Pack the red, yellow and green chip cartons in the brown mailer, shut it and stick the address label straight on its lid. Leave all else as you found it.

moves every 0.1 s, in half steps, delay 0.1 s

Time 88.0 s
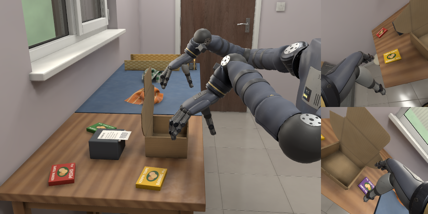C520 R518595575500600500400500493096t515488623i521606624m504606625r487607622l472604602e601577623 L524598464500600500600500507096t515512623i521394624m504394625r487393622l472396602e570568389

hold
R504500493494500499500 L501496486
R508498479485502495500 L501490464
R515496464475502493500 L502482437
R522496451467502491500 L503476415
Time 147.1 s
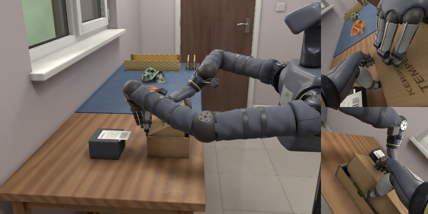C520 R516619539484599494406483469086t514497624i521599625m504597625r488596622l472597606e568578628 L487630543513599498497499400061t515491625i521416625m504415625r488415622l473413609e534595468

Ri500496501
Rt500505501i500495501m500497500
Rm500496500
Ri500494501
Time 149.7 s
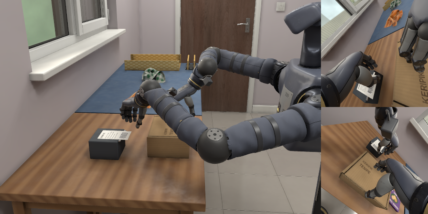C520 R518615538500600500401500486084t514497624i521597626m504596626r488596622l472596606e564573622 L475618534478596519551528419028t515474624i521432625m504432626r488431622l473429609e538599438

R480488547500448500500 L489486482520452520500
R480494549498444500500 L492486480520452522500
R478498551498444502500 L496490479518452522500
R477504553500444502500 L500492480518450522500
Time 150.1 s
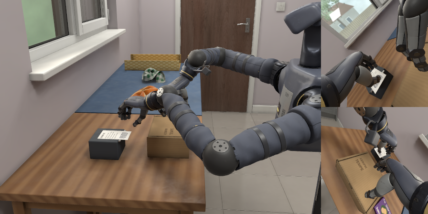C520 R514612547501600500411500454084t514497624i521597626m504596626r488596622l472596606e571576631 L472615530459589521568545442028t515474624i521432625m504431625r488431622l473429609e540604434

R477512555500446502500 L502500482518452522500
R477516555500446502500 L503508486516454522500
R475520552500446502500 L500518490513460517500
R476520548500450500500 L499526496511468515500
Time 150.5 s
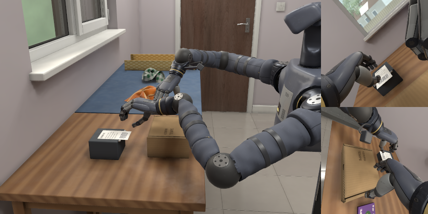C520 R508615560500600499441499419084t514497624i521597626m504596626r488596622l472596606e576584636 L472614526437577513574564479028t515474624i521432625m504431625r488431622l473429609e543618440

R480518541500456500500e489510492 L496532499506480509500
R484514531500464502500 L494528499503488505500
R487508522500474502500 L496516497502494502500
R493506515500482500500
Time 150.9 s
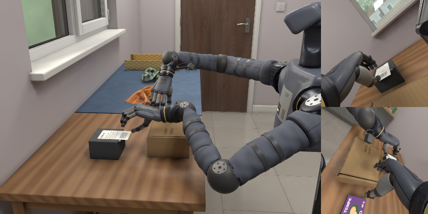C520 R504618568500600497468498405084t514497624i521597626m504596626r488596622l472596606e574586634 L471620525431572508572569492028t515474624i521432625m504431625r488431622l473429609e545624444

R496502507
hold
hold
hold
hold
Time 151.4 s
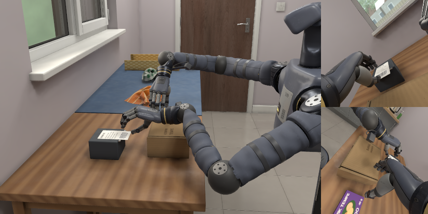C520 R503619570500600498473498404084t514497624i521597626m504596626r488596622l472596606e574587634 L471620525431572508572569492028t515474624i521432625m504431625r488431622l473429609e545624444

L500498500
L502498500
hold
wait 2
Rt501506500i500495500m500494500r500494500l500494502 L498514500
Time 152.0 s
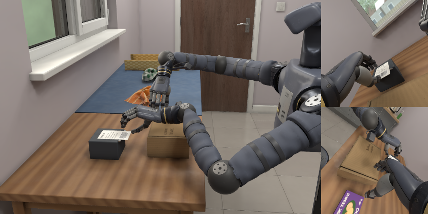C520 R503619570500600498473498404084t514497624i521597626m504596626r488596622l472596606e574587634 L471620525431572508572569492028t515474624i521432625m504431625r488431622l473429609e545624444

Rt501511500i500490500m500489500r500489500l500489503 L498528500e505506497
Rt500511500i500490500m500489500r500489500l500487502 L496532501
Rt500511500i500490500m500488500r500489500l500491500 L492526500
Rt500511500i500490500m500488500r500489500 L490516500
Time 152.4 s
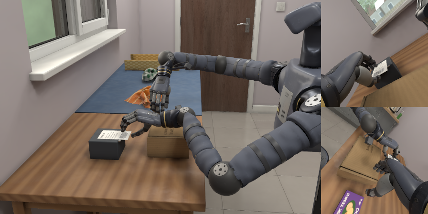C520 R503619570500600498473498404066t515507625i521588626m504586626r488586622l473584611e574586634 L471625525431572508572569492028t515474624i521432625m504431625r488431622l473429609e546625444

Rt500510500i500490500m500488500r500488500l499494499 L490506500
Rt500509500i500489500m500494500r500495500l499497500 L494500501
Rt500503500i500494500m500496500r500496500l500497500 L498498502
Rt500503500i500496500l500498500
